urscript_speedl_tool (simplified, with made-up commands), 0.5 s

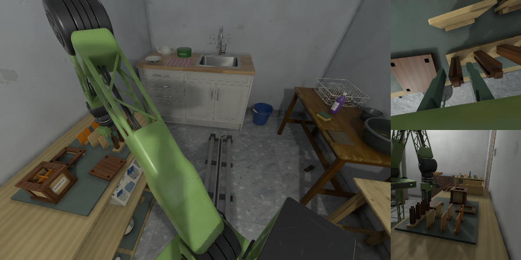R -486 680 703, 0 100 1, 20 -1 98, 46. Base. Camera 767, 0 64 76, 100 0 0

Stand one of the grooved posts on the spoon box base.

speedl(in_tool([0.000, -0.001, -0.001, 0.00, 0.00, 0.00]), a=5)
rq_move(254)
set_base([0.000, 0.000, 0.000])
